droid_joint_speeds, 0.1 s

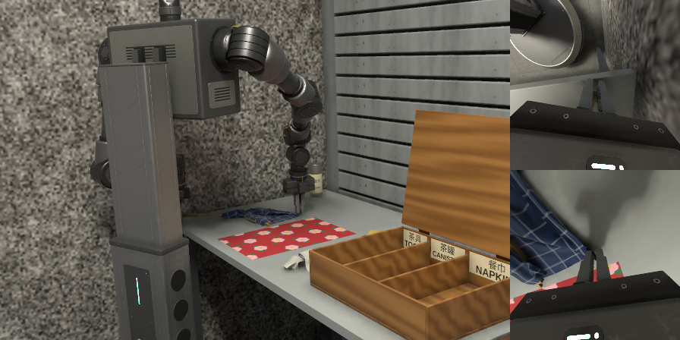R joints 65 -1 -120 44 -49 1 87, 559 -95 28, 4 4 -100, 82 -58 1, 7. L joints -14 6 -18 106 55 -91 97, 288 261 21, 0 0 -100, 73 68 0, 9. Torso joints 943. Base. Camera -1256 -1229 639, 79 58 -21, 58 -81 -6

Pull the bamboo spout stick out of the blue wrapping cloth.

[0.00, 0.00, 0.00, -0.01, 0.00, 0.01, -0.01, 0.93, -0.05, -0.01, 0.04, 0.03, 0.02, 0.02, -0.02, 1.00, 0.000, 0.000, 0.000, 0.00]
